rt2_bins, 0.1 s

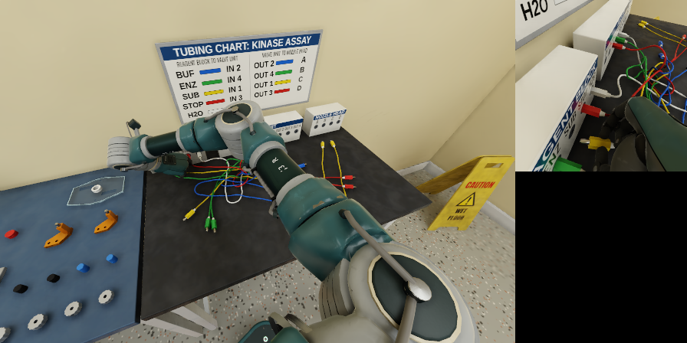R 673 -154 34, 46 -9 -89, -37 -92 -10, 1, tips 15 35 106, 19 56 108, 7 45 62, -10 44 55, -22 42 50. Base. Head -41 46. Camera 115 -55 528, 53 -45 -72, -65 -76 0

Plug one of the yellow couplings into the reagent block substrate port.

0 129 127 128 130 131 126 255 128 124 130 127 131 130 128 128 128 128 128 127 128 128 128 128 128 128 128 128
